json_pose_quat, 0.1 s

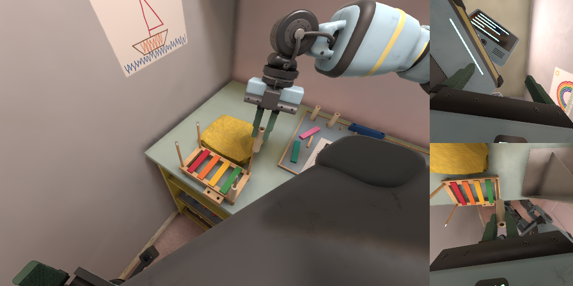R 355 -283 241, -19 26 -95, -81 -58 0, 17. L 225 92 306, 0 -20 98, 77 63 13, 110. Base. Head -30 50. Camera 160 -39 550, 56 -32 -76, -50 -87 0
{"right": {"position": [0.355, -0.283, 0.241], "rotation": [0.074, -0.877, 0.450, 0.148], "gripper": 0.017}, "left": {"position": [0.225, 0.092, 0.306], "rotation": [0.902, 0.091, 0.041, -0.420], "gripper": 0.110}, "base": [0.000, 0.000, 0.000], "head": [-0.525, 0.871]}

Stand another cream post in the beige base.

{"right": {"position": [0.357, -0.282, 0.240], "rotation": [0.070, -0.879, 0.451, 0.139], "gripper": 0.000}}
